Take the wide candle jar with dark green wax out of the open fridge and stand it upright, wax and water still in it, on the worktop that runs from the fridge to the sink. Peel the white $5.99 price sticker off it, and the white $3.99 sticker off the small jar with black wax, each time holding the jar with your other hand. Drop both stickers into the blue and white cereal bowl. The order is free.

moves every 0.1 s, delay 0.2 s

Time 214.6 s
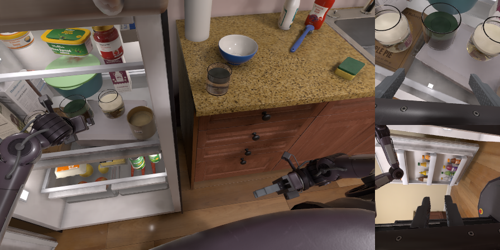C554 R557665300405517474512597521024e619572282 L400644355471577557589501545110e405611235

L491500514
L496500506
hold
hold
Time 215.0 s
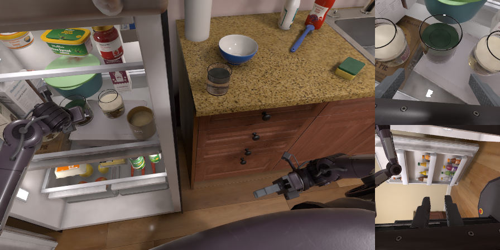C554 R557665300405517474512597521024e619572282 L397644362471577557589501545110e406609241

hold
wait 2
L495504507503500501500
L491509516505501502500
L486513524507503503500
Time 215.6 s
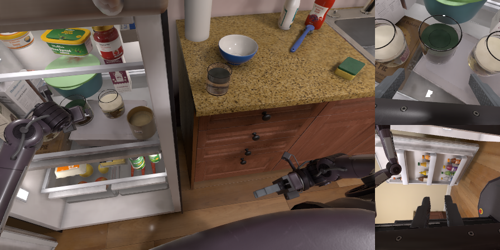C554 R557665300405517474512597521024e619572282 L397645362471576558589500545110e405608242

L483515529509503504500
L484514527508502503500
L488512523506502502500
L491510518504501502500
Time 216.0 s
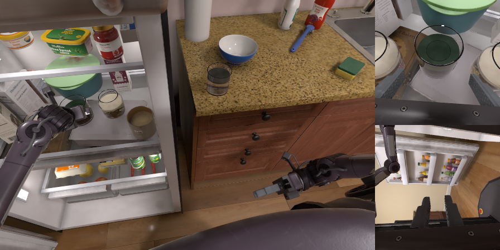C554 R557665300405517474512597521024e619572282 L391651374469568566591500542110e405604248

L492509515
L493509515
L493510515
L493509514
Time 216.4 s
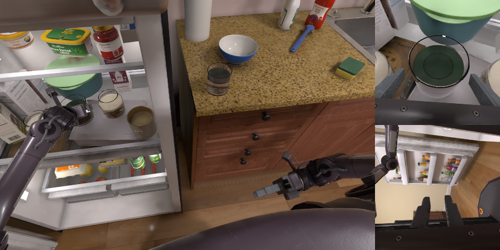C554 R557665300405517474512597521024e619572282 L386656382469564570591500541110e409601256

L494507511
L497504505
L499500500
R499499498
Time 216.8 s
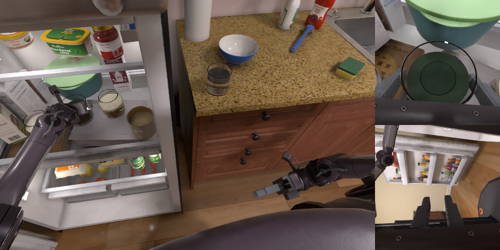C554 R557665300405517474512597521024e619572282 L384660388469564570591500541110e413598264

L500499498500500500460
L500500498500500500460
L500499499501500500460
hold
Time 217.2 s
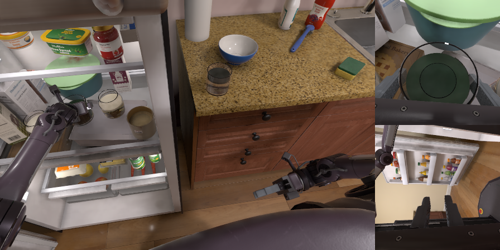C554 R557665300405517474512597521024e619572282 L384660389469564570591500541110e413597264

L500499498500500500460
L499499498500500500490
L499499498500500500490
L499499498500500500490
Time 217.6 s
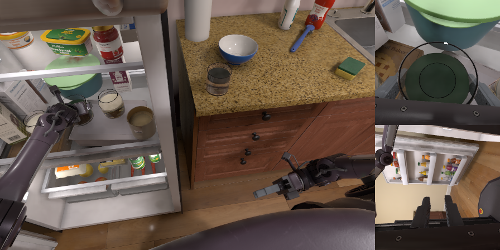C554 R557665300405517474512597521024e619572282 L384660389469564570591500541103e413598264

hold
hold
hold
hold
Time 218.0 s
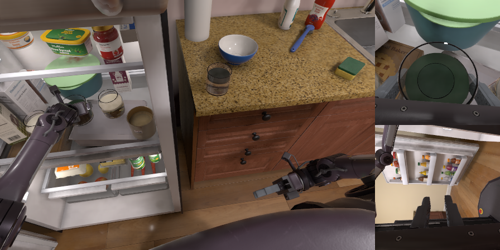C554 R557665300405517474512597521024e619572282 L384660389469564570591500541103e413598264

hold
L502490495
L504482491e487503487
L506475487501501500500
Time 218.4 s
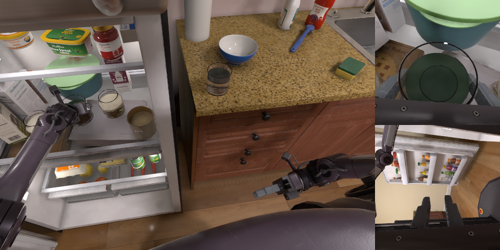C554 R557665299405517474512597521024e619572282 L384660388469564570591500541103e412598262

L510473481501502500500
L515474470501504500500
L519476462501505500500
L522479457501506500500
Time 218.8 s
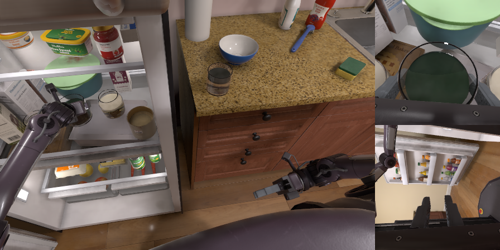C554 R557665299405517474512597521024e620572281 L387653382470565570592500539103e407601254

L525480456502507500500
L528483457502509500500e484501460
L532487459501511500500e485497464
L536492461501514500500e488496467
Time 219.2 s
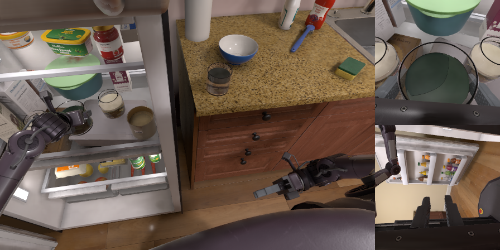C554 R557665299405517474512597521024e619572282 L396645365476565572595500531103e399605235

L540497463501516500500e490494469
L542500464501516500500e491492472
L544501463501517500500
L544501463501518499500
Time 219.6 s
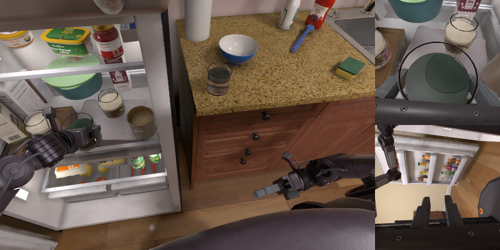C554 R557665300405517474512597521024e619572282 L412643348491565576599500511103e393603220

L544501463501518499500
L544502463501518500500
L544502463501518500500
L545503465500518500500
